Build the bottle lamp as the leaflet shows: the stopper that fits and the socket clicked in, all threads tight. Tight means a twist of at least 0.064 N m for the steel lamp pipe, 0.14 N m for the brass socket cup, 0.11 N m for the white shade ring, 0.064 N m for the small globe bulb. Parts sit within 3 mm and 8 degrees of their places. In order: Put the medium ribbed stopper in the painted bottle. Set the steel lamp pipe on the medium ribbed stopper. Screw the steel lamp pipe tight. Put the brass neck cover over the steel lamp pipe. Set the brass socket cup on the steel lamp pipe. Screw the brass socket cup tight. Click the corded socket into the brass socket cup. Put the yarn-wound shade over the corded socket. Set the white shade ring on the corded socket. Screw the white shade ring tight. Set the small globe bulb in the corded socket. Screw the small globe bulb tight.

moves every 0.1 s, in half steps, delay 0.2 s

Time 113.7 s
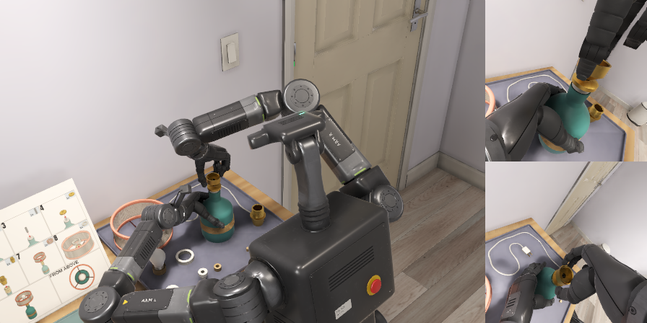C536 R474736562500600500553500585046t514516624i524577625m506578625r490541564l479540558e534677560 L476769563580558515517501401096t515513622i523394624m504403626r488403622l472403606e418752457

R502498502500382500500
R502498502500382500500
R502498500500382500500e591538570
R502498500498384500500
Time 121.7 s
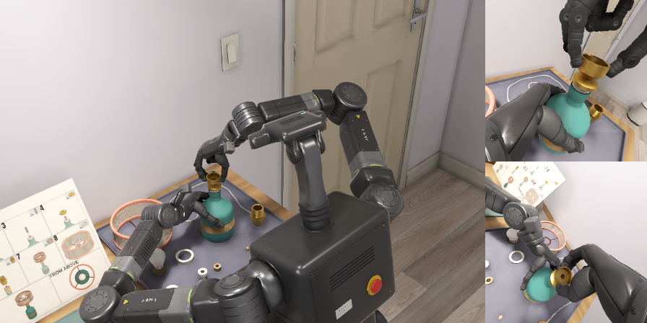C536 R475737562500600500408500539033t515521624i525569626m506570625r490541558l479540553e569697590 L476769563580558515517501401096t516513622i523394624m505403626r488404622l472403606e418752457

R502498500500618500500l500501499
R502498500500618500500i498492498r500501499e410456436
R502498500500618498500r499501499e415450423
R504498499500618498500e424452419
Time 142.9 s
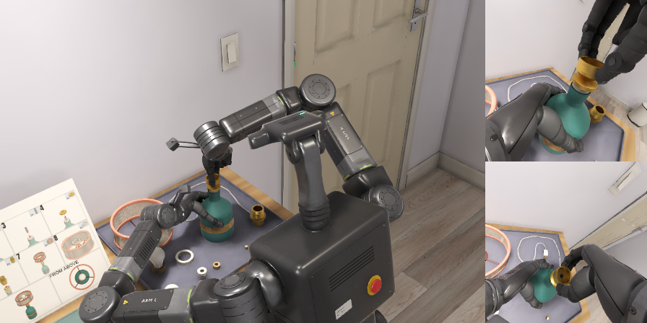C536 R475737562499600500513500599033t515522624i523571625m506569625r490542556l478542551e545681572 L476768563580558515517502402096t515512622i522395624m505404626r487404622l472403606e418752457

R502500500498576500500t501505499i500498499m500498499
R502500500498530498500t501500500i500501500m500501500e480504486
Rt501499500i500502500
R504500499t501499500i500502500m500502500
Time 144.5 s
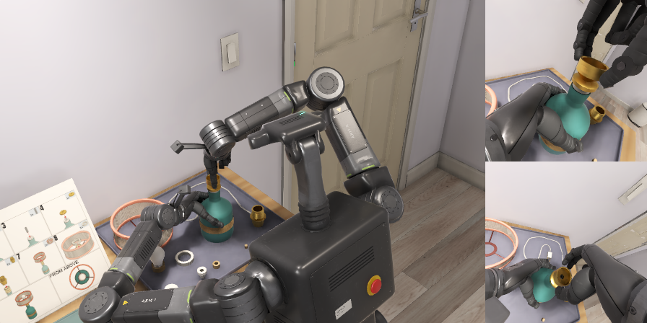C536 R475737562500600500478501598046t514516624i524577625m506577625r490540565l479539560e550674569 L476769563580558516517503402096t515512622i522395624m504404626r487404622l472403606e418752457

R502498500500384502500
R502500502500386500500e564570555
R502500502500392500500
R500498500500396502500
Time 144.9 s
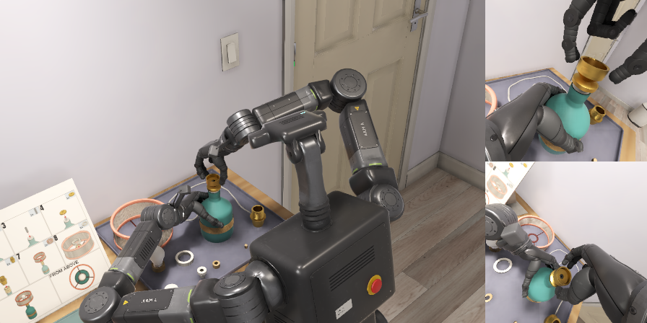C536 R475737562500600500415500552046t514516624i524577625m506577625r490540566l479539560e567683582 L476769563580558516517503402096t515512622i522395624m504404626r487404622l472403606e418752457

R500498500500396502500e499602543 Le501500506
R500498500500394500500e470624540
R502502502500392500500
R500500500500384500500
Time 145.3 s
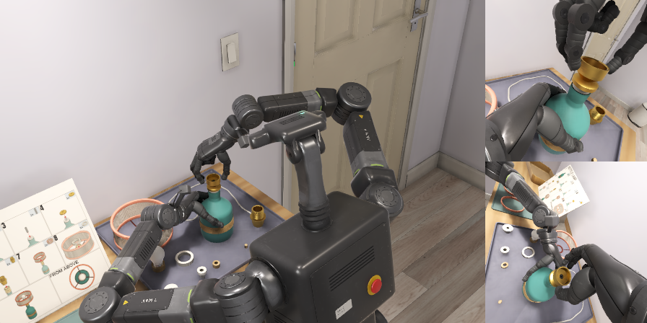C536 R475737562500600500401500484046t514516624i524577625m506577625r490540566l479539560e572698590 L476769563580558516517503402096t515512622i522395624m504404626r487404622l472403606e418752457

R502498500500382500500t501505500i500496500m500495500
R502498498500380500500
R502500498500402502500t500505500i500496500m500495500
Rt500504500i500496500m500495500 Lt502496501i496508502
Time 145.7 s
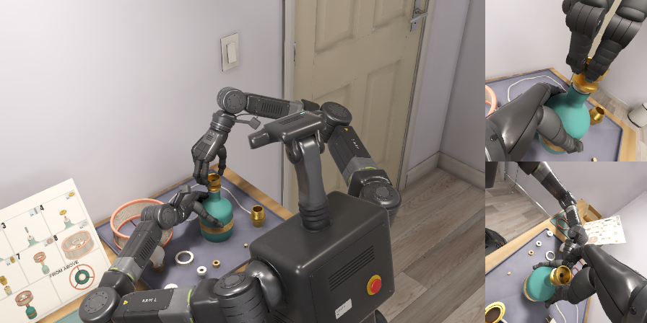C536 R475737562500600500441500419042t515518624i524575625m506574625r490540566l479539560e560714593 L476769563580558516517503402096t515512622i522395624m504404626r487404622l472403606e418752457

R502498500502488500500t500503500i500496500m500495500
R502498502502508500500t500499500i500499500m500501500
R502498502502528500500t500505499i500499500m500497499r500500499l500500499
R502500502500568500500t501513498i499496499m500494498r500500497l500500497e557490518
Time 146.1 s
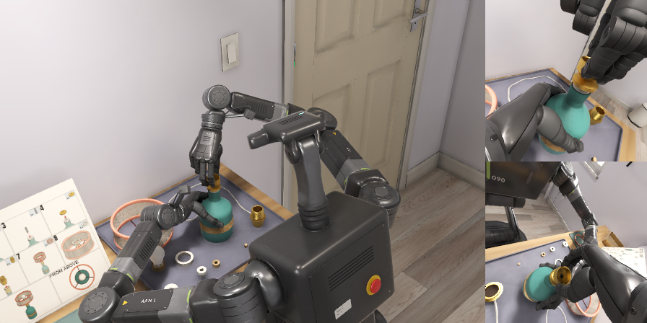C536 R475737562500600500469500405035t515521624i524571625m506570626r490540566l479539560e550717590 L476769563580558516517503402096t516512622i522395624m504404626r487404622l472403606e418752457

R502498502500600500500t501515497i499494499m500492497l501500497
R504498501498614500500t502512498i499495499m500494498r500500497
R502498500498616502500t502513498i499494499m500493498r500500497l501501498e573458506
R502498500498614502500t502514497i499493499m499492498l501500498 Lt499495501m501503500
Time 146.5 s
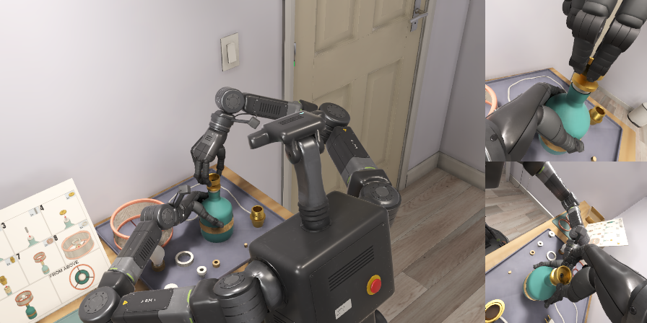C536 R475737562500600500429501430033t515523624i524571625m507570625r490540563l479539557e559715593 L476768563580558516517503402096t516512622i521395624m504404626r487404622l472403606e418752457

R502498498500610500500t502515496m499492497r500500497l500500498
R502498498498608500500l500500498
R500498498498608500500i499493498r500501497l500500498e482434475
R500500500498610500500
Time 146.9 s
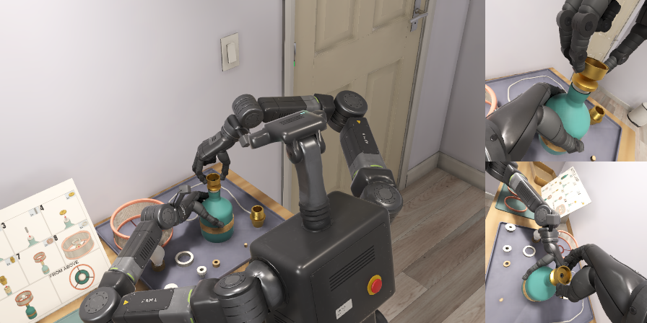C536 R475737562500600500400500498033t515523624i524571625m506570625r490540560l479540555e571706593 L476768563580558515517502402096t516512622i521395624m504404626r487404622l472403606e418752457

R500498500500614500500r500501498l500501498
R500498500500616500500e424436452
R500498500500618500500
R502498500500620500500r499501499l500501499
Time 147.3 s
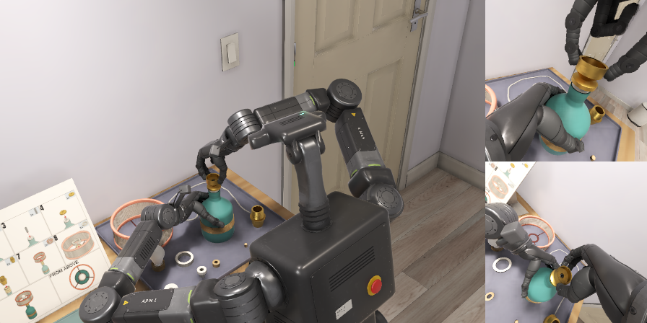C536 R475737562500600500425500567033t515523624i524571625m506570625r490541557l479540552e565693587 L476768563580558515517502402096t517512622i521395624m504404626r487405622l472403606e418752457

R502500498500620498500e410452428
R502500498500620498500e417444414 Lt497495501i498508502
R502500498500618498500e428444406
R502500500500618498500e431464413
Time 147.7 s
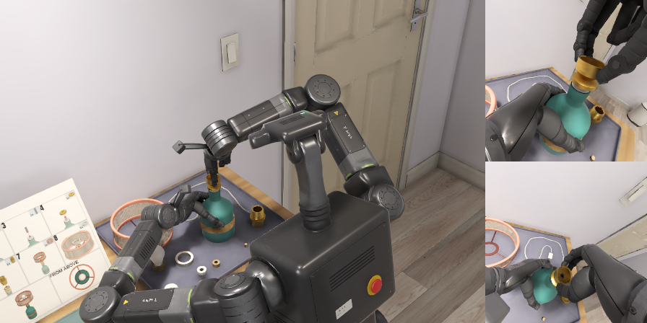C536 R475737563499600500495500600033t515523624i524571625m506570625r490542556l478542551e548683576 L476768563580558515517502401096t517512622i521395624m504404626r487405622l472403606e418752457

R502498500500610500500t501511498i499495499m500494499r500501500
R500498500500570500500t500504500i500498500m500498500
Rt500499500i500501500m500501500r500499500 Lt496494501i498508502r501501500
R504500501t501499500i500501500r500499500
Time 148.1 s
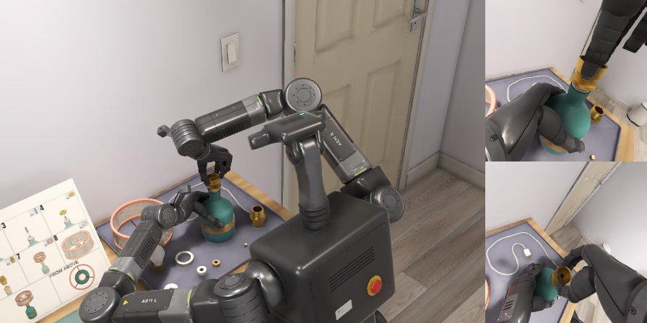C536 R475737562500600500566500575033t514522624i524571625m506570625r490543556l478542551e535676560 L476768562580558515517502401096t517513622i522395624m505404626r488405622l472403606e418752457

Rt501499500i500502500m500502500
Rt501498500i500503500m500502500
Rt501496500i500504500m500504500
Rt500497500i500502500m500503500
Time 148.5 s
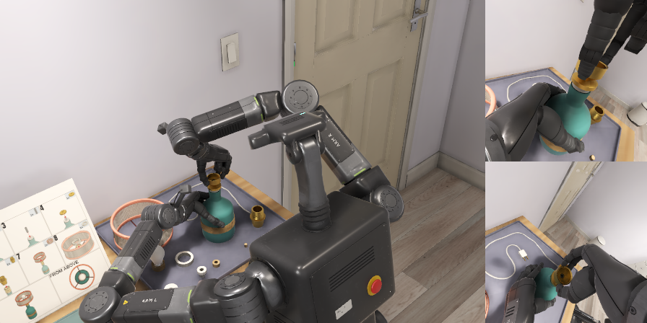C536 R475737562500600500569500573037t514520624i524573625m506572625r490542556l478542551e533677559 L476768563580558515517502401096t517512622i522395624m505404626r488405622l472403606e418752457

Rt500498500i500502500m500503500r500499502l500499501
R502498500500472500500r500499506l501498505e517480494
R502498500500428500500m500502500l500499504e544466503
R502498502500394500500l500499503
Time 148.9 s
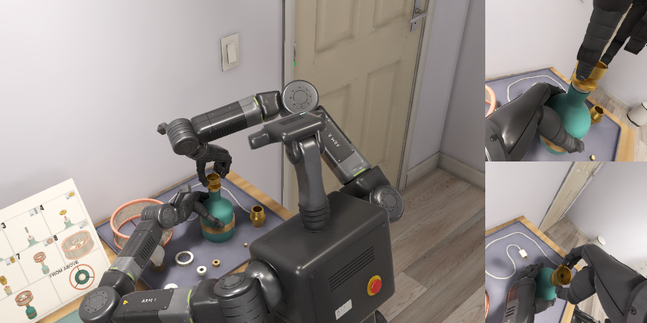C536 R475737562500600500568500573044t515517624i524576625m506576625r490541558l478541552e533677559 L476768563580558515517502401096t517512622i522395624m505404626r488405622l472403606e418752457

R502498502500382500500t500499500r500500502l500500502
R502498502500384502500r500500502
R502498500500382502500r500500502l501500502
R502498500500382500500r500500502
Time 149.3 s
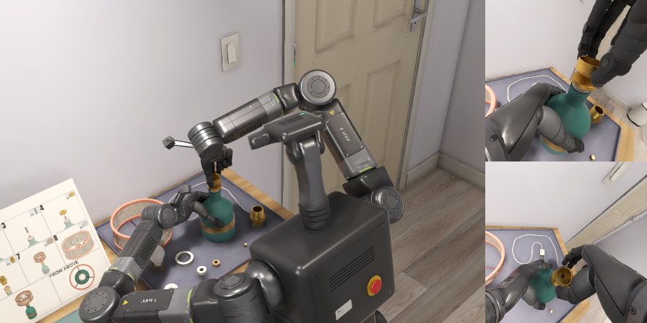C536 R475737562500600500506500600046t515517624i524577625m506578625r490541563l478540556e544673564 L476768562580558515517502401096t517512622i522395624m505404626r488405622l472403606e418752457

R502498502500380500500r500500502l500500502e592548572
R502498502500384502500
R502498502500388502500l500500501
R500498502500390500500e556570551
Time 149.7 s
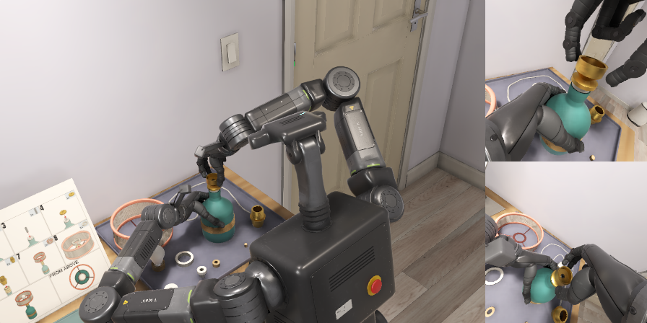C536 R475737562500600500432500573046t515516624i524577625m506578625r490541565l478540558e561679578 L476768563580558515517502402096t517512622i522395624m505404626r488405622l472403606e418752457

R500498502500392500500
R500498500500396500500e509588541
R500500500500394502500e481616541
R500500502500392500500
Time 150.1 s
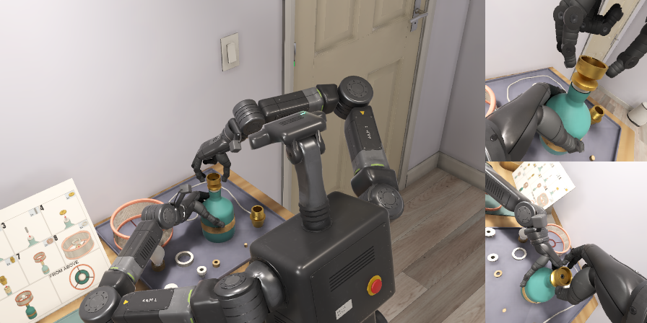C536 R475737562500600500400500508046t515516624i524577625m506578625r490541566l478540559e572691588 L476768563580558515517502402096t516512622i522395624m505404626r488405622l472403606e418752457

R500502502500388500500
R500498498500384500500t500502500i500498500m501497500
R501500496500380500500t500505500i500496500m501495500
R502500498500388502500i500496500m500495500
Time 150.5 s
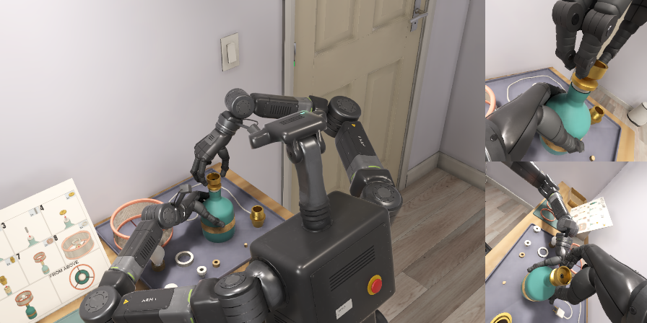C536 R475737563500600500421500439046t515516624i524577625m506578625r490541566l478540559e566710593 L476768563580558515517502402096t517512622i522395624m505404626r488405622l472403606e418752457

R500500498500428502500t500504500i500496500m500495500
R500498500500474500500t500498500i500496500m500495500
R502498500502504500500i500496500m500495500
R502498500502518500500i500496500m500500499
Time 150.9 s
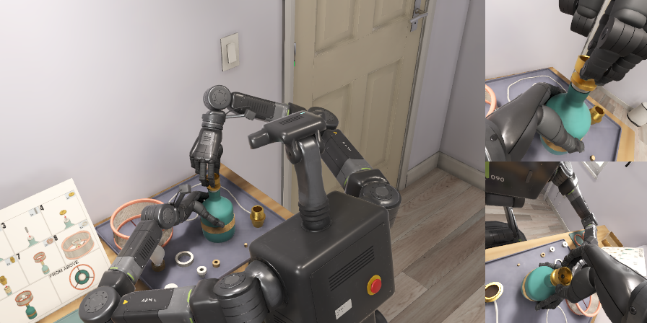C536 R475737562499600499470499404037t515520624i524572625m506571625r490541566l478540559e551716590 L476768563580558515517502402096t517512622i522395624m505404626r488405622l472403606e418752457

R502500502502550500500i500496500e546490514 Lt495495501i499507502
R501498504500586500500t500501500i500501500m500499500
R503498503500608500500t501512499i499496499m500493499r500500499l501500499
R502498502500612500500t502524495i498490497m499486496r500500497l501500498e578462509
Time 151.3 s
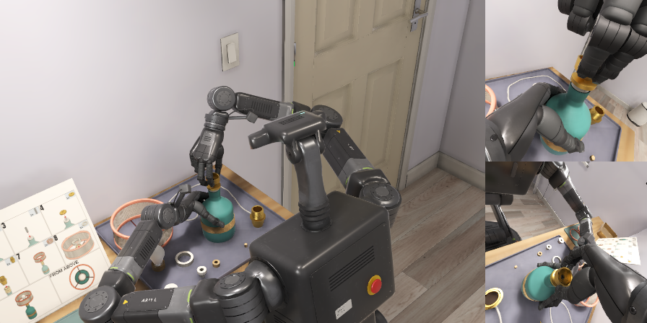C536 R475737562500600500450500413037t515518624i524568625m507571625r490541566l478540559e554715591 L476768563580558515517502402096t517513622i523395624m505404626r488405622l472403606e418752457

R502498500500612500500t503531491i498485496m499484494l501500497
R500498500500608502500t503529491i498485496r500500497
R500498500498610502500t503529491i498483495m500482494r500500497l500500498
R502498500498608502500l500500498e499434478
